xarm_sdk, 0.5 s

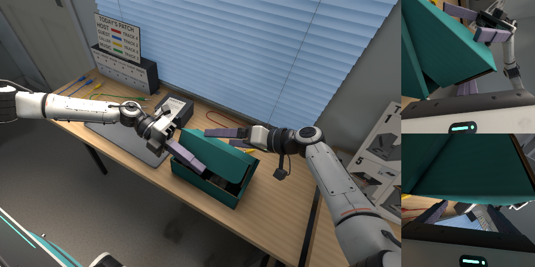R 582 -51 125, 4 84 -54, -57 46 68, 120. L 451 -49 127, -5 -96 -28, 5 -28 96, 0. Base. Camera 180 -182 634, 58 29 -76, 50 -86 4
right.set_servo_cartesian([582.2, -50.7, 124.7, 128.3, 30.0, -161.1])
right.set_gripper_position(798)
left.set_servo_cartesian([450.9, -49.1, 126.6, 106.0, 3.4, -2.1])
left.set_gripper_position(0)
base.move(0.0, 0.0, 0.0)

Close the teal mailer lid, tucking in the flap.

right.set_servo_cartesian([569.4, -53.0, 116.2, 133.6, 37.7, -151.4])
left.set_servo_cartesian([455.5, -49.9, 121.5, 106.0, -8.0, -1.7])
base.move(-0.1, 0.1, 0.0)
